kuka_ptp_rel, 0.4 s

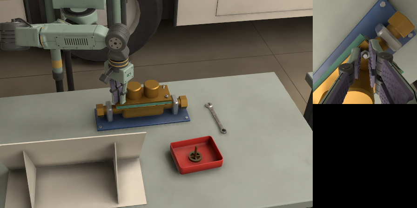R joints 38 112 -72 113 -62 96 118, 595 170 119, 0 1 -100, -61 -79 0, 11. Torso joints 603. Base. Camera 1814 242 1130, -76 3 -65, 2 100 3

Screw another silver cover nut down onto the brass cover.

PTP_REL {A1 -0.06, A2 0.33, A3 -0.25, A4 0.04, A5 -0.08, A6 -0.10, A7 23.37}
GRIP(21.4)
